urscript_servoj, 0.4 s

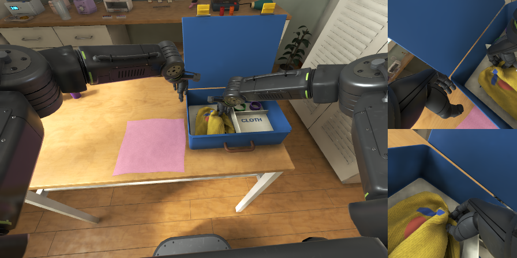R joints 97 32 -124 87 67 -45 79, 604 -156 27, -13 9 -99, 98 -11 -14, 2, tips 15 36 101, 18 51 105, 3 51 104, -11 48 103, -23 49 92. L joints 99 15 -108 78 76 -57 56, 616 -2 132, -10 3 -99, -96 25 10, 33, tips 13 -16 104, 18 -62 105, 3 -62 105, -11 -63 102, -23 -64 92. Torso joints 677. Base. Camera 130 -6 540, 62 -5 -79, -8 -100 0
servoj([1.7009, 0.5587, -2.1684, 1.5187, 1.1672, -0.7900, 1.3709]) # right
rq_move(248) # right
set_thumb([0.015, 0.036, 0.101]) # right
set_index([0.018, 0.051, 0.105]) # right
set_middle([0.003, 0.051, 0.104]) # right
set_ring([-0.011, 0.048, 0.103]) # right
set_little([-0.023, 0.049, 0.092]) # right
servoj([1.7351, 0.2599, -1.8804, 1.3530, 1.3284, -0.9982, 0.9764]) # left
rq_move(150) # left
set_thumb([0.013, -0.016, 0.104]) # left
set_index([0.018, -0.062, 0.105]) # left
set_middle([0.003, -0.062, 0.105]) # left
set_ring([-0.011, -0.063, 0.102]) # left
set_little([-0.023, -0.064, 0.092]) # left
set_torso([0.677])
set_base([0.000, 0.000, 0.0000])

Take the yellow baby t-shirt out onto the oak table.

servoj([1.7079, 0.6144, -2.1494, 1.5246, 1.2321, -0.6901, 1.1926]) # right
rq_move(255) # right
set_thumb([0.015, 0.048, 0.096]) # right
set_index([0.017, 0.040, 0.101]) # right
set_middle([0.004, 0.046, 0.102]) # right
set_ring([-0.011, 0.047, 0.103]) # right
set_little([-0.023, 0.048, 0.092]) # right
servoj([1.7253, 0.1939, -1.8715, 1.2868, 1.3463, -1.0256, 0.9933]) # left
rq_move(151) # left
set_thumb([0.012, -0.017, 0.104]) # left
set_ring([-0.010, -0.062, 0.102]) # left
set_base([0.000, 0.000, -0.0002])
